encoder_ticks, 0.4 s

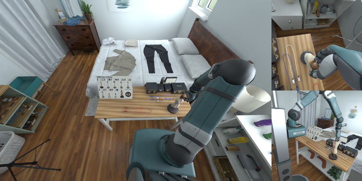R joints 28 38 107 36 110, 515 -208 301, 44 41 -80, -59 -53 -60, 36, tips 15 21 124, 22 72 125, 4 72 125. Torso joints 817. Base. Head 7 55. Camera 12 182 1019, 58 7 -81, 12 -99 0
2362,2483,3260,2452,3302,36,15,21,124,22,72,125,4,72,125,817,0,0,2048,2127,2669

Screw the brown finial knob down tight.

2372,2527,3171,2493,2680,36,15,21,124,22,72,125,4,72,125,817,0,0,2048,2127,2669
